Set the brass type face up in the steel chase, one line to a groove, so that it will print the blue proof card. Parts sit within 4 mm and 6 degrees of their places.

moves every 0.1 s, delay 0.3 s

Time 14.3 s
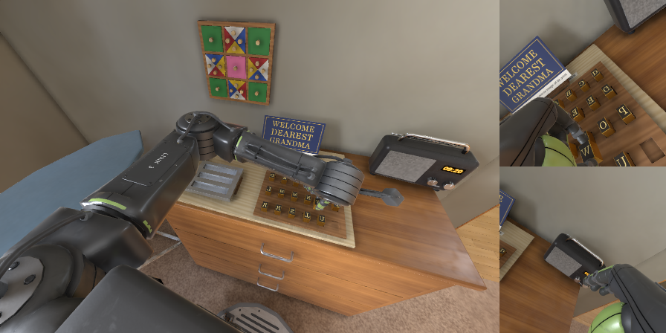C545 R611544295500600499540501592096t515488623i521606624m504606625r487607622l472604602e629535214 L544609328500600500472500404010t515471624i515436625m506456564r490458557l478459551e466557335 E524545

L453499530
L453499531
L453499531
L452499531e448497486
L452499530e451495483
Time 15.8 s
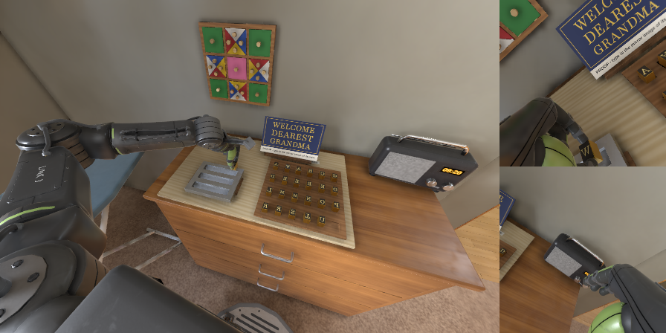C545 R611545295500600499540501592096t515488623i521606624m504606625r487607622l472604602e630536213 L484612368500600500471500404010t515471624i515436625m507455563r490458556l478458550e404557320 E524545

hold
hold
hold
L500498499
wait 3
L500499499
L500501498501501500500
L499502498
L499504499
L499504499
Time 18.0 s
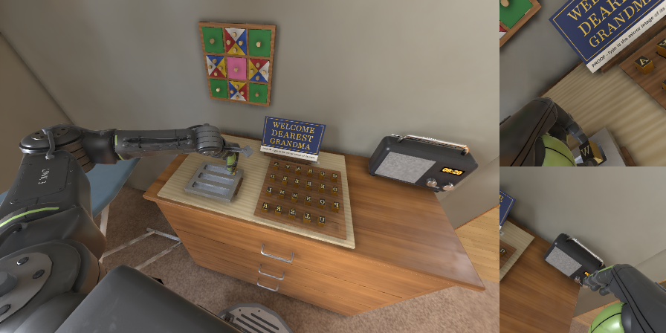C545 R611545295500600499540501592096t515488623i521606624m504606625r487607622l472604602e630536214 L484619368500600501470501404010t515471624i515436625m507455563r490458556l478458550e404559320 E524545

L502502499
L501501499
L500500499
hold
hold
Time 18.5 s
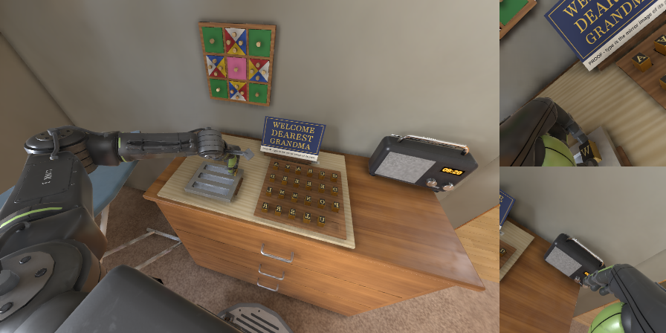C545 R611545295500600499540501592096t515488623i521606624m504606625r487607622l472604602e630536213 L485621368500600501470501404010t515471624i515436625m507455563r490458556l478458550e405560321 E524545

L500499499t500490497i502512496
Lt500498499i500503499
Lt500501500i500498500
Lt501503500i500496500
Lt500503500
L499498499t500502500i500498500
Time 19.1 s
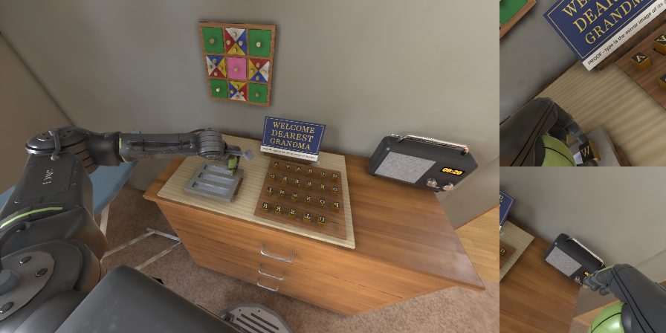C545 R611545295500600499540501592096t515488623i521606624m504606625r487607622l472604602e630536213 L485621368500600501470501404012t515472624i515436625m507455563r490458556l478458550e405560321 E524545

L499493499i500498500m500501505r500502503l500501501
L500487499m500501506r500502506l501502505
L504484498m500500506r500502506l500502504
L509485497m500499504r500500503l501501506
L517488495m500500502r500500502
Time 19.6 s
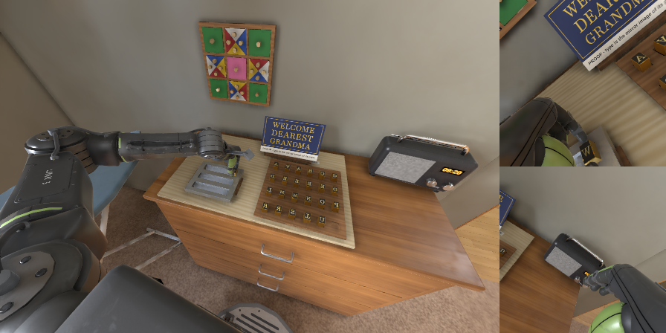C545 R611545295500600499540501592096t515488623i521606624m504606625r487607622l472604602e630536214 L485619368500600501470501404017t515475624i515431625m507455565r490459558l478459551e405559321 E524545

L526491493m500500502r500500502l501501504
L536495491m500500502r500500502l500500502e530498518
L543498489r500500502l500500501
L548499487m500500502r500500502
L551499486500499500500
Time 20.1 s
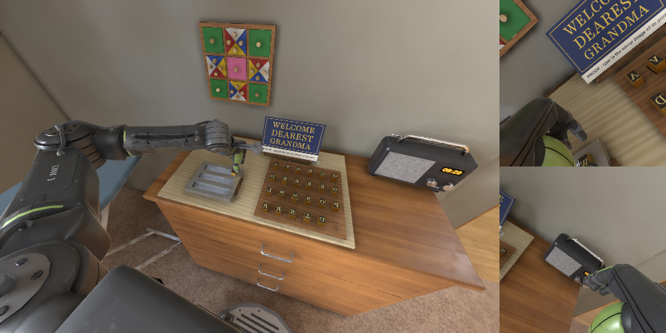C545 R611545295500600499540501592096t515488623i521606624m504606625r487607622l472604602e630536214 L494613366500600501470501404017t515475624i515430625m507455571r490460564l479461559e413558326 E524545

L551499487
L551499487m500501501e551502511
L551499487e551498508
L550499487
L550499486
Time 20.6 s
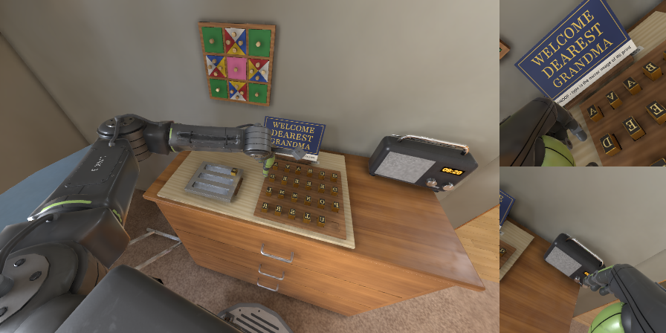C545 R611545295500600499540501592096t515488623i521606624m504606625r487607622l472604602e629536213 L520614360500600501471501404017t515475624i515430625m507456573r490460566l479461559e439560335 E524545

L549498487499500499500
L546500488
L540501490e544501491
L532504491e535500491
L524506493
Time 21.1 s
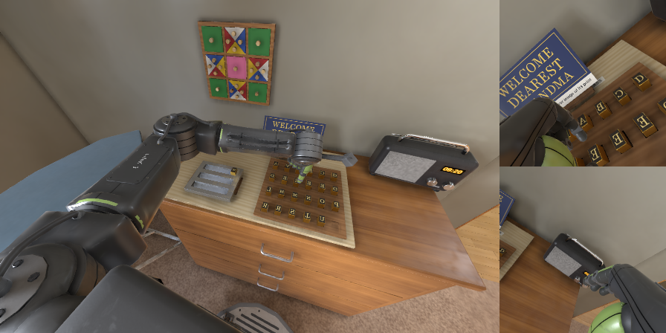C545 R611544294500600499540501592096t515488623i521606624m504606625r487607622l472604602e629536214 L548613353500600500471500404017t515475624i515430625m507456574r490460566l479461559e466561334 E524545

L515507495
R498498500 L508504498
L503502499
hold
hold
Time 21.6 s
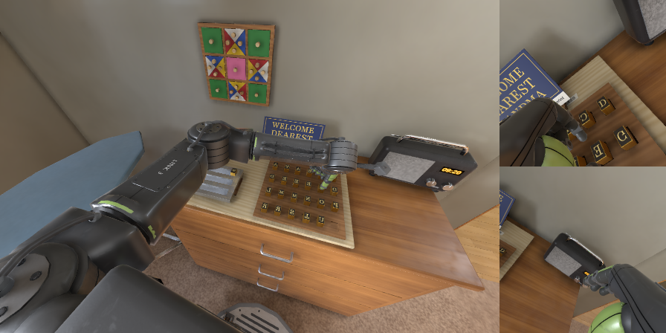C545 R611545295500600499540501592096t515488623i521606624m504606625r487607622l472604602e629536214 L562617350500600500471500404017t515475624i515430625m507456574r490460566l479461559e478563331 E524545

hold
hold
hold
L497499500
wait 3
L499503500500499500500t500502500i500498500
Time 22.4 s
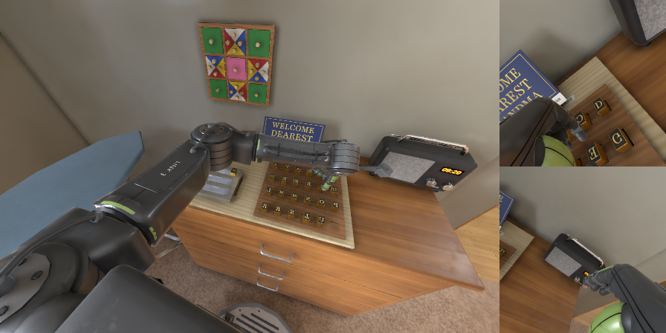C545 R611545295500600499540501592096t515488623i521606624m504606625r487607622l472604602e629536214 L562617350500600500471500404017t515475624i515430625m507456574r490460566l479461559e478563331 E524545

L499507500
L499510500
L499510500
L498509500
L498506500
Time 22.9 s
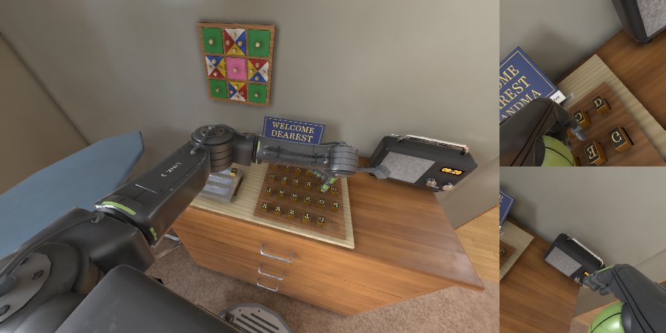C545 R611545295500600499540501592096t515488623i521606624m504606625r487607622l472604602e629536214 L562620350500600500472500404019t515477624i515429625m507456574r490460566l479461559e478565330 E524545

hold
hold
hold
L499499499t500490500i500510500
Lt500496499i500505499
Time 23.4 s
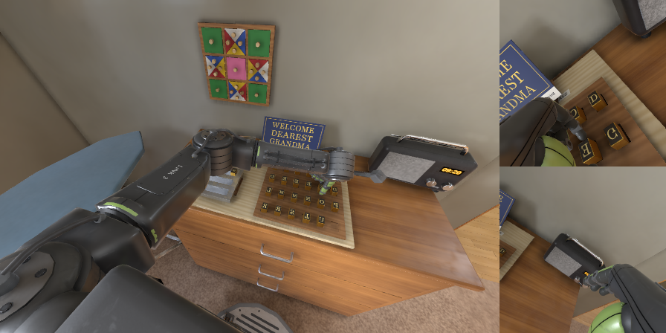C545 R611545295500600499540501592096t515488623i521606624m504606625r487607622l472604602e629536214 L562623350500600500472500404020t515477624i515429625m507456574r490460566l479461559e478566330 E524545

Lt500497500i500504500
Lt500499500i500503500
Lt501492499i501510498m500500499r500500498l500500499
Lt501485496i502516495m500500497r500500497l501500497
Lt502483495i503516494r500500497
Lt502483495i503516495m500500497r500500497l501499497
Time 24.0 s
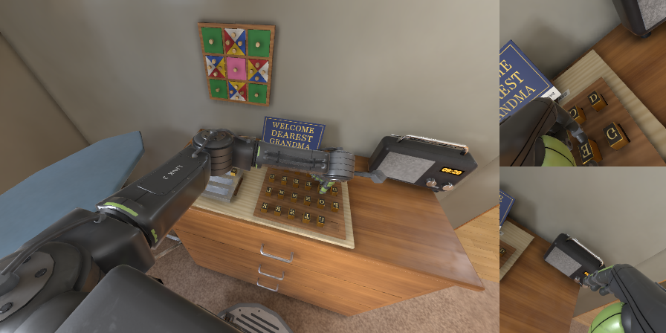C545 R611545295500600499540501592096t515488623i521606624m504606625r487607622l472604602e629536214 L562623350500600500472500404012t515473624i515435626m507457574r490460566l479461559e478567330 E524545

Lm500500497r500500497
L499497499m500500497r500500497l500500498
L499492499m500500497r500500497l500500498
L498486500
L494480501m500500497r500499498l500499498
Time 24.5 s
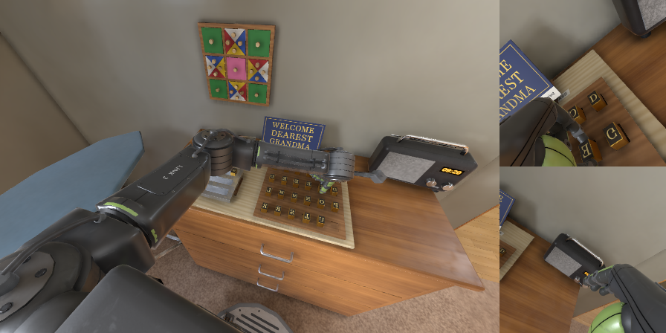C545 R611545295500600499540501592096t515488623i521606624m504606625r487607622l472604602e629536214 L562623350500600500472500404010t515471624i516436625m507456569r490460561l479460555e478567330 E524545

L490477502
L482480503m500500497r500499498l500499498e485486507
L474486505e478490508
L465492508e470497508
L459497510m500499499r499499499e461498508
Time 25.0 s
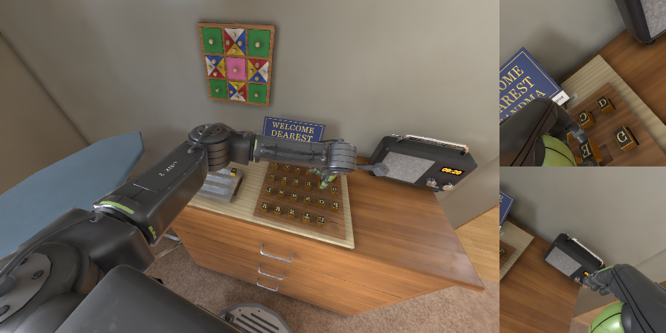C545 R611545295500600499540501592096t515488623i521606624m504606625r487607622l472604602e629536214 L560615351500600500472500404010t515471624i516436625m507456565r490459558l479459552e474562332 E524545

L453499511
L451499510
L451498511
L450499511
L450499511e454495495
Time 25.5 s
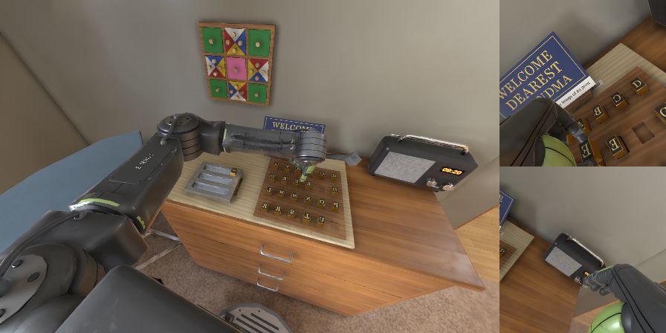C545 R611545295500600499540501592096t515488623i521606624m504606625r487607622l472604602e629536214 L539612355500600500472500404010t515471624i516436625m507455563r490458556l478459551e452560336 E524545

L451499511
L451498511
L450498511
L450499511
L452499511e460494481
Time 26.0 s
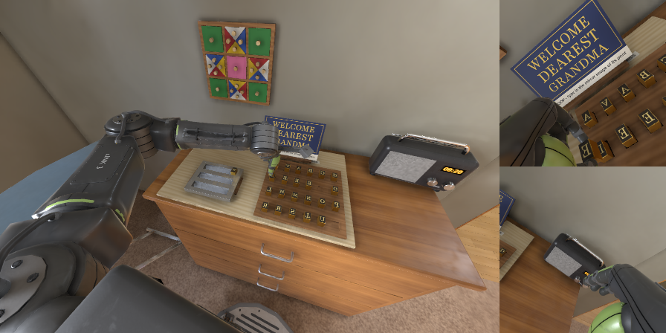C545 R611544295500600499540501592096t515488623i521606624m504606625r487607622l472604602e629535214 L514612361501600500472500404010t515471624i516436625m507455563r490458556l478459551e427558332 E524545

L455499510
L460500509501500501500
L468503506
L476503505
L484503503
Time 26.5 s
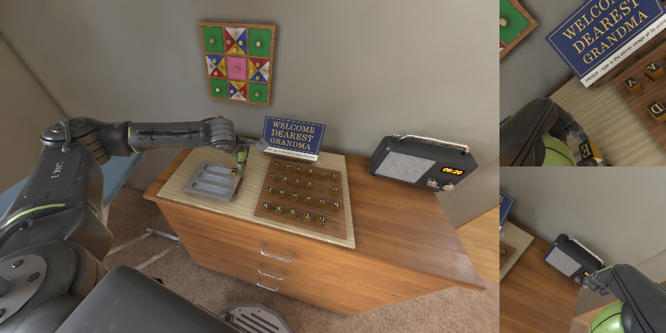C545 R611545295500600499540501592096t515488623i521606624m504606625r487607622l472604602e630536214 L489612367500600500472500404010t515471624i516436625m507455563r490458556l478459551e406557322 E524545

L490503502
hold
hold
L500498499
hold
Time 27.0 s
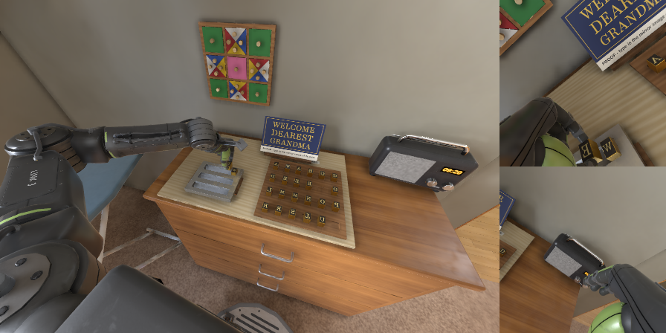C545 R611545295500600499540501592096t515488623i521606624m504606625r487607622l472604602e630536214 L479615370500600500472500404010t515471624i516436625m507455563r490458556l478459551e401558318 E524545

hold
hold
L500499499
L501499498
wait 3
L500499500
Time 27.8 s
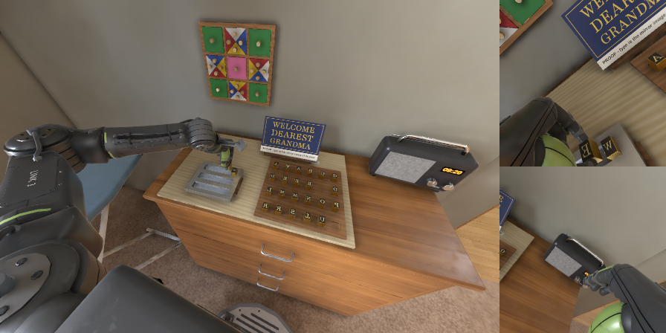C545 R611545295500600499540501592096t515488623i521606624m504606625r487607622l472604602e630536214 L479615369500600500472500404010t515471624i516436625m507455563r490458556l478459551e401558318 E524545

L500500500500498500500
L500502500
L500504499
L499505499
L499504499
L499504499
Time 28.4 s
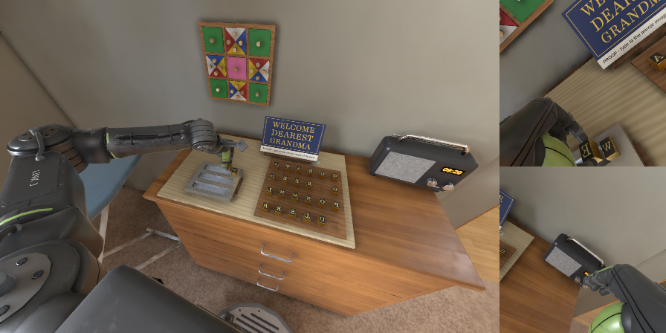C545 R611545295500600499540501592096t515488623i521606624m504606625r487607622l472604602e630536214 L479616370500600500474500403010t515471624i516436625m507455563r490458556l478459551e401558318 E524545

L500504499
L500504499
L500504499t503484495r500498500
L500504499
L500504499
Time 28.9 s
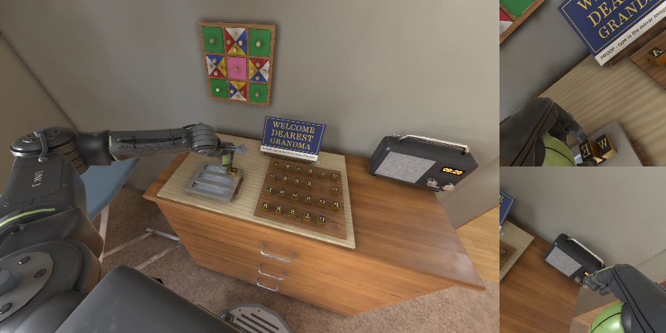C545 R611545295500600499540501592096t515488623i521606624m504606625r487607622l472604602e630536214 L479619369500600500474500403010t515471624i516436625m507455563r490458556l478459551e402559318 E524545

L501503499
L502501499
L501500499
hold
hold
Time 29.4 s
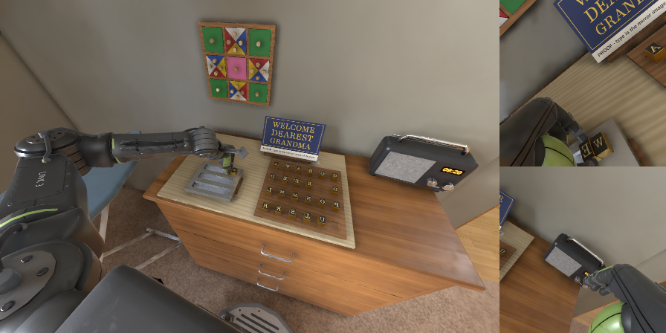C545 R611545295500600499540501592096t515488623i521606624m504606625r487607622l472604602e630536214 L480621369500600500474500403010t516471624i516436625m507455563r490457556l478459551e402560319 E524545

L500499499
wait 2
Lt501492498i501508498
Lt500499500i500501500
Lt500502500i500498500
Lt500503500i500497500
hold
L500498499
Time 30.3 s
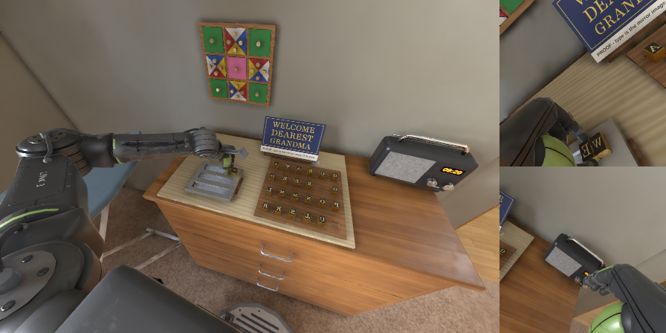C545 R611545295500600499540501592096t515488623i521606624m504606625r487607622l472604602e630536214 L480622369500600500474500403013t515472624i516434626m507455563r490457556l478459551e402560319 E524545

L500493499t500501500i500499500m500501505r500500503l501502502
L500487499m500501506r500502506l500502505
L503484497m499500506r500501503l500502505
L507484494499500500500i499499500m499500506r500502505l500500502e504491504
L514487489m500500502l501500502
